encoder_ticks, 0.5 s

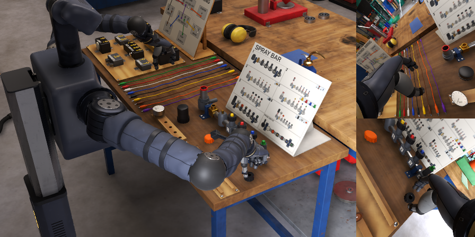R joints 76 64 -99 106 63 -36 24, 531 -261 900, 0 -1 -100, 87 49 -1, 44, tips 15 17 125, 23 76 125, 7 76 125, -10 40 66, -21 39 59. L joints 93 76 -91 124 60 -73 63, 496 327 1062, 0 0 -100, -98 -18 0, 60, tips 15 -9 124, 24 -84 125, 6 -85 126, -10 -40 66, -21 -39 60. Torso joints 740. Base. Camera -232 -1348 1985, 35 76 -55, 89 -45 -5
2917,2781,920,3255,2764,1633,2318,44,15,17,125,23,76,125,7,76,125,-10,40,66,-21,39,59,3111,2914,1016,3461,2726,1216,2767,60,15,-9,124,24,-84,125,6,-85,126,-10,-40,66,-21,-39,60,740,0,0,2048

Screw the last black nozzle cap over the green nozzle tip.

2905,2776,918,3244,2762,1647,2309,43,15,17,125,24,76,126,7,76,125,-10,40,66,-21,40,59,3111,2913,1016,3461,2726,1216,2767,60,15,-9,124,24,-84,125,6,-85,125,-10,-40,66,-22,-39,59,740,0,0,2048
